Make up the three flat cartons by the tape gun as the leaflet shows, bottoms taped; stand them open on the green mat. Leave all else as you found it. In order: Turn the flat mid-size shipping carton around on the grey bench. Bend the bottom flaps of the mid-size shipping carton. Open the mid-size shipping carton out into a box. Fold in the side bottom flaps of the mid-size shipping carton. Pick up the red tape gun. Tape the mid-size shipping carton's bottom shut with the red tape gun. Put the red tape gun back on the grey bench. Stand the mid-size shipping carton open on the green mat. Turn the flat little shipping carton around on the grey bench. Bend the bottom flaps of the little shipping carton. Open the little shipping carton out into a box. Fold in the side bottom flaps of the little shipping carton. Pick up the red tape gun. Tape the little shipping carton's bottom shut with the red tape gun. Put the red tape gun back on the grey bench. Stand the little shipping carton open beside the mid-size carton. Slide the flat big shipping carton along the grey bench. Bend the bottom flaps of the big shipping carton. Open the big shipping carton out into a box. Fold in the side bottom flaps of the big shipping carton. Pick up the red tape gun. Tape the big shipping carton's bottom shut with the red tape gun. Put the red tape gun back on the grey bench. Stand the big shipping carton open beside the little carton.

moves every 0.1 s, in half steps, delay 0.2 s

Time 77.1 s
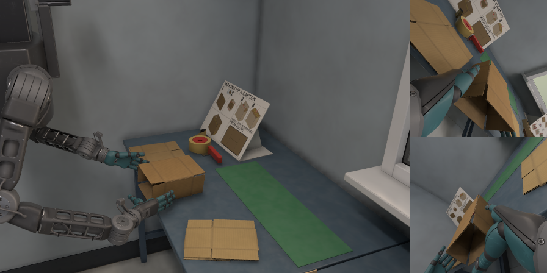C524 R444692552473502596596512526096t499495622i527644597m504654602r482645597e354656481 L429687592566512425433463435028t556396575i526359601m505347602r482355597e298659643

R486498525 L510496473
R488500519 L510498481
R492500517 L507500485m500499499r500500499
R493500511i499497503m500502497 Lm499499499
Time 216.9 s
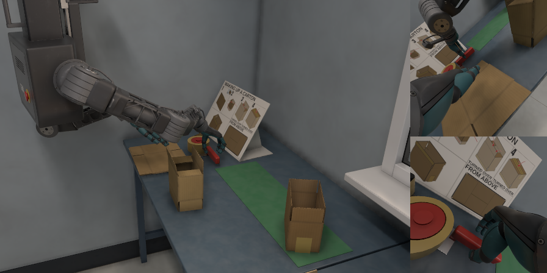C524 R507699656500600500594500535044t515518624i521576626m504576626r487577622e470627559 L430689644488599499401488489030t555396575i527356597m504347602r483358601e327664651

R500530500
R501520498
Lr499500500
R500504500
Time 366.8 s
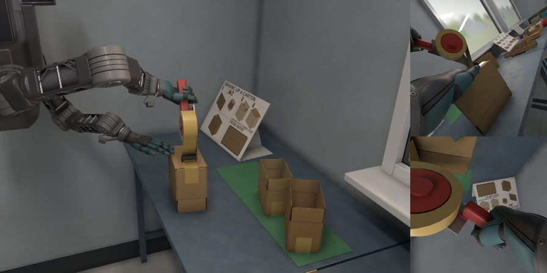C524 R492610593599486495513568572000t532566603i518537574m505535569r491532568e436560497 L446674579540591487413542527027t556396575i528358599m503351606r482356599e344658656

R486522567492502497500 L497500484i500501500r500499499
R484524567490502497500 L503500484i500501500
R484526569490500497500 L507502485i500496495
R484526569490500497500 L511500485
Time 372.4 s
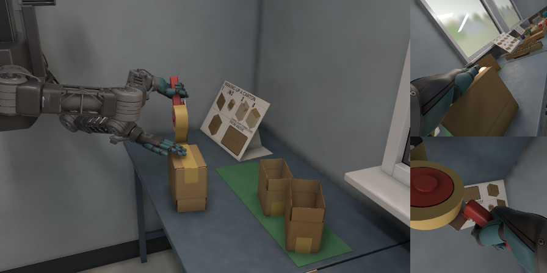C524 R482619639599486494514569571000t532567603i518538574m505534569r491530567e437599536 L458671573541590488414543527024t556396574i526359599m505355610r482360603e355656648

R498480522498502502500 L417504487498500498500m500496497e443516513
R501490512501506506500 L433516488497500494500i500499500r500499499
R506504499511516511500 L456534494491498483500
R509512489522526518500 L476550498486498473500m500499499
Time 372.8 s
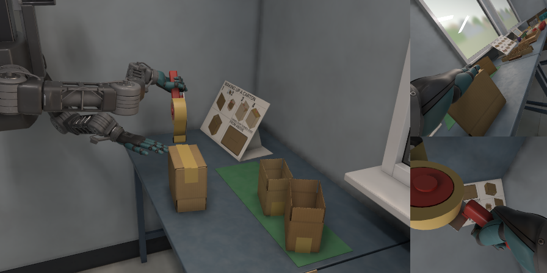C524 R481615644599487493514570570000t532567603i518538574m505534569r491530567e434597544 L441671570542590487414544527029t556396574i527357597m505346602r482355598e344660651

R512524481528534523500 L488562503485498469500m500499498
R512530477530536523500e491506513 L495568508485496469500
R512532477526532520500e497488508 L497564512488496475500
R510526481522526518500e499484506 L493556515493494483500m500499498
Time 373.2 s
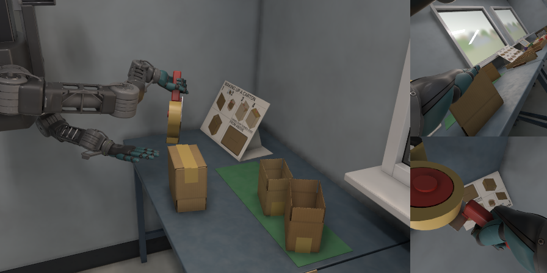C524 R483619641596503472521559578000t532567603i518538574m505535569r491530567e432600547 L437681570558579480424562521030t556396574i527356597m505347602r482355597e327663650

R505524484520522518500e500494504 L494546522497492488500e436502430
R501528484522524518500e496506504 L490550527501490492500e454498454
R499536484526530522500e495506506 L485556539502484496500e482498502
R497542486528534527500e495504510 L479554554506478503500e488496525
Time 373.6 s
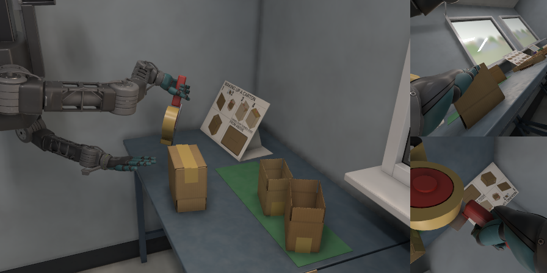C524 R484626636588521457529548583000t532567603i518538574m505535568r491530567e432598549 L435692574568570479431571514028t556396574i527356597m505349605r482355597e311665636

R493544487530536525500e495500508 L476548566509474509500e480494522
R487550487530536525500e495506506 L470542568512474519500e466494503
R483556488530536525500e493514505 L466536571516472526500e459492490
R483560492530536527500e496514504 L465526575515472531500e463492491
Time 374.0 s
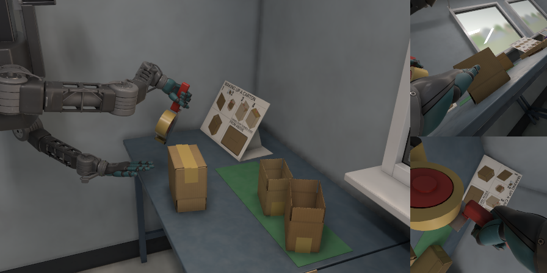C524 R482636632570544444544536582000t532567603i518538574m505535568r491531567e431599550 L430704586567574493427568507028t556396574i527356597m505349605r482355597e306664638

R483562492530536527500e496518500 L467514573515474535500e476494502
R485564491530536527500e497520494 L472502568513480537500
R487566489530538525500e497520490 L473492558509486539500
R489570489530538525500e497524486 L476484548505492539500
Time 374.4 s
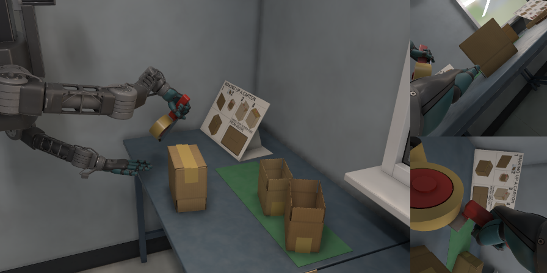C524 R477651630544567440559528576000t532566603i518538574m505535568r491531567e429602551 L422709602548587513413548497028t556396574i527356597m505349605r482355597e299663638

R491572487532536525500e502526478 L481476538501498538500
R493574483532536525500e504526474 L485466531499504536500
R497574484530538525500e500530474 L488460519495510534500
R498578482530538525500e497542472 L491456511491514533500
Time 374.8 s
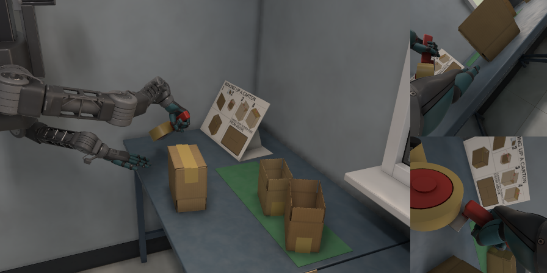C524 R474667628516584448574525563000t532566603i518538574m505535568r491531567e429608549 L416705612521596517403523494028t556396574i527356597m505349605r482355597e300662643

R500578480532538525500t498506496e495546465 L494450503487518531500
R502578478532536525500t497506496e493546461 L496446496485520529500
R504580476532538523500e491546461 L499444492483522529500
R504562482524530518500t496506496e491534467 L501456494486518523500
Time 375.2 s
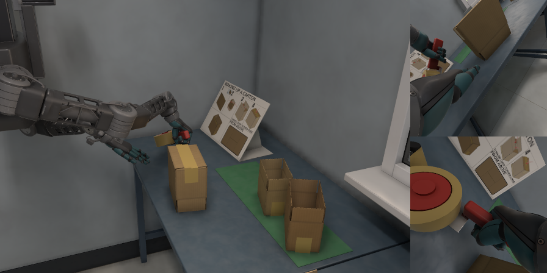C524 R472684624488593466585527545000t533566603i518538574m505535568r491531566e428616545 L413695614500600509400500504028t556396574i527356597m505349605r482355597e308662650

R503528490513514509500t495506496 L500478498493510511500
hold
R500498502
R502498500504500500500 L502500500
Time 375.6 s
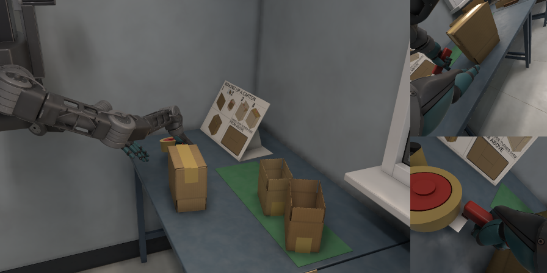C524 R472695621474595481589531534000t533566603i518538574m505535568r491531566e427622540 L413688612488599502402488515028t556396574i527356597m505349605r482355597e316663653

R502498500506500501500
hold
hold
hold
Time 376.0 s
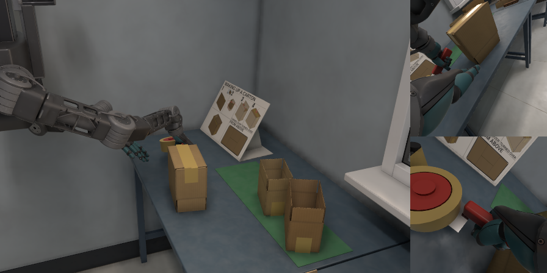C524 R472695621475595482589530534000t532566603i518538574m505535568r491531566e427623539 L413688612488599502402488515028t556396574i527356597m505349605r482355597e317663652

R502496502504500500500
R502494502 L502500502
hold
R502496502
hold
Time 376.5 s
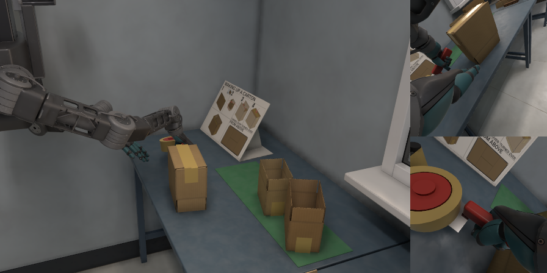C524 R472695621475595482589530534000t532566603i518538574m505535568r491531566e427623539 L413688613488599502402488515028t556396574i527356597m505349605r482355597e317663652

hold
B502500501
B509501503
B522501508
B537502514
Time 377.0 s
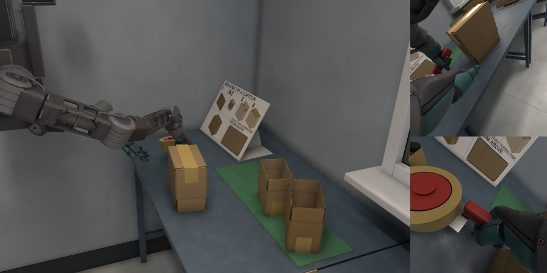C524 R472695622475595482589530535000t532566603i518538574m505535568r491531566e427623539 L413688613488599502402488515028t556396574i527356597m505349605r482355597e317663653

B550502519
B557501521
B557501522
B552500520
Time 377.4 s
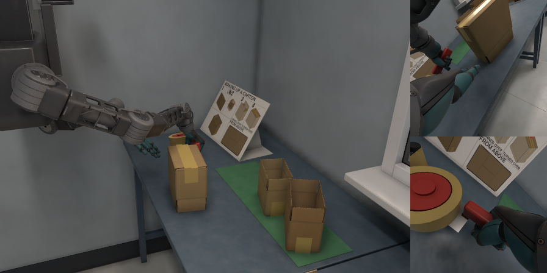C524 R485695634476595481587530539000t532566603i518538574m505535568r491531566e441623548 L427688623488599502401488511028t556396574i527356597m505349605r482355597e327663657

B542499516
B529499511
B513500505
hold
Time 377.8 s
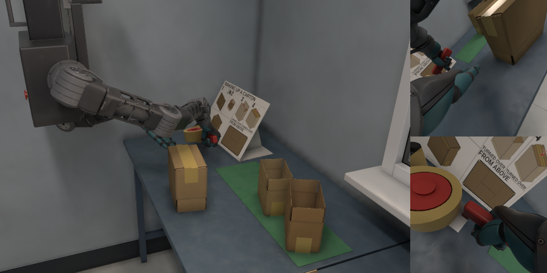C524 R502694650477595480585530543000t532566603i518538574m505535568r491531566e463623562 L444688635488599501401488505028t556396574i527356597m505349605r482355597e342663664

hold
hold
hold
hold
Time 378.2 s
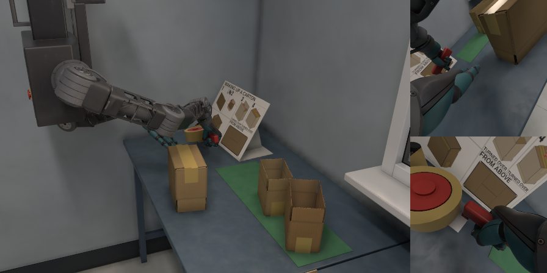C524 R502695650477595479585530544000t532566603i518538574m505535568r491531566e466623564 L444688635488599501401488505028t556396574i527356597m505349605r482355597e345663665

hold
hold
hold
R509518508508498510500
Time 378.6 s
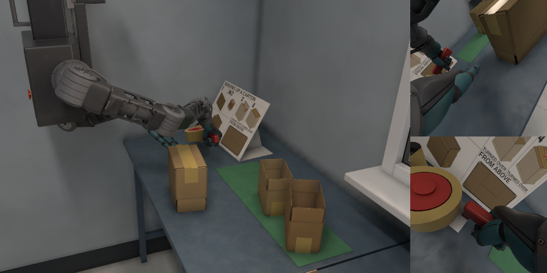C524 R502695651477595480585530544000t532566603i518538574m505535568r491531566e466623564 L444688635488599501401488505028t556396574i527356597m505349605r482355597e345663665

R516538513511494518500
R518544514
R516538513505498505500e481490543
R511534508e485490536
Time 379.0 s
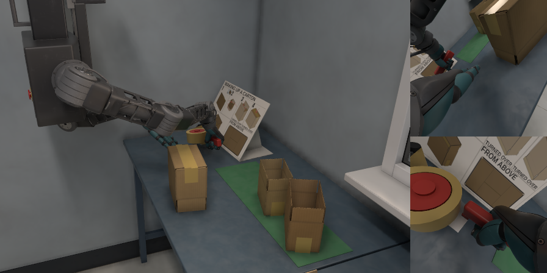C524 R504700652470594482581535547000t532566603i518538574m505535568r491531566e464623567 L445688635488599501401488505028t556396574i527356597m505349605r482355597e345663665

R511526504e489494526
R506520501e491500517
R504514501e494502511
R502508500e499502506
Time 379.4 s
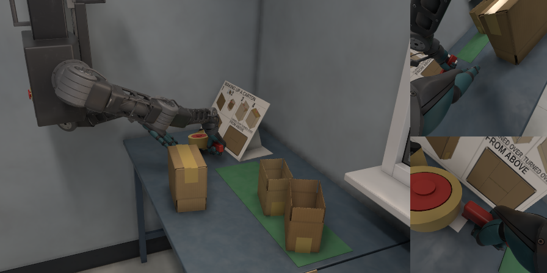C524 R506707653469593482581536547000t532566603i518538574m505535568r491531566e460621575 L445688636488599501401488505028t556396574i527356597m505349605r482355597e345662665

Re504502501
hold
hold
hold
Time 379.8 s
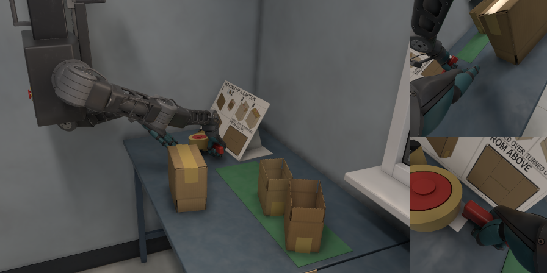C524 R506709654469594483581535547000t532566603i518538574m505535568r491531566e458621577 L445688636488599501401488505028t556396574i527356597m505349605r482355597e345662665

R500500500
R500500500498500498500t499503498i500499496m500501499r500500499
R502498500501500494500t500499500i500501500m500500499r500500499
R504496501503500493500t500497501i500502501m500501501r500501501
R504496499503500493500t500496502i500503502m500503502r499502501
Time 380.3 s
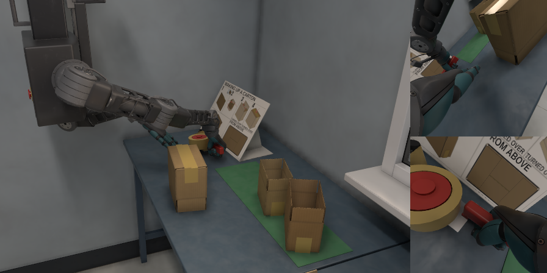C524 R506709653470594483581535547000t533566603i518538574m505535568r491531567e459621577 L445688636488599501401488505028t556396574i527356597m505349605r482355597e345662665

R504494501505500493500t498481511i502505517m500508518r498507517
R504494501505500493500t494462518i504523540m499522542r497529544
R504496501505500493500t486454516i503541542m499548549r497546547
R504496501506500491500t488470508i499545525m499554533r498541530
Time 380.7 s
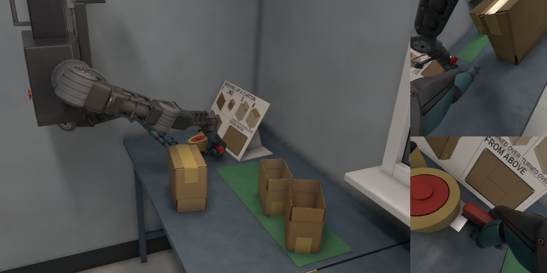C524 R507709654476596485583528548000t533558608i519541583m505537575r490533573e461622572 L445688636488599501401488505028t556396574i527356597m505349605r482355597e345662665

R504496501506500491500t491487502i496536506m500525512r500519508
R503506494503500493500t494496500i495534500m500508503r500506502
R502510492503500494500i497527498m500502502r500503501
R502512490501500494500t497498500i497522497m499500500
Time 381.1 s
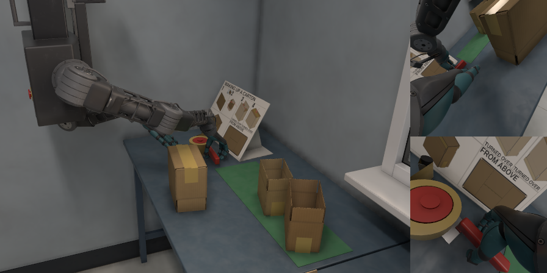C524 R508706655482598490584520550051t520516624i520579624m504583625r488578620e464623567 L445688636488599501401488505028t556396574i527356597m505349605r482355597e345662665

R504510493501500494500i498512498m500498500
R503506494502500492500i501491502m499498500r500501500
R503502494504500493500t500499500i503479503
R503500496503500493500i503480502
